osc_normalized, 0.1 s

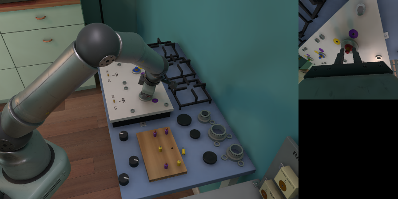R 536 -162 89, 22 36 -91, -92 -24 -32, 26. Base. Camera -192 -582 854, 63 35 -69, 48 -88 0

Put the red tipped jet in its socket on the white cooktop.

[0.003, 0.004, -0.004, -0.108, 0.006, 0.147, 0.53, 0.000, 0.000, 0.000]
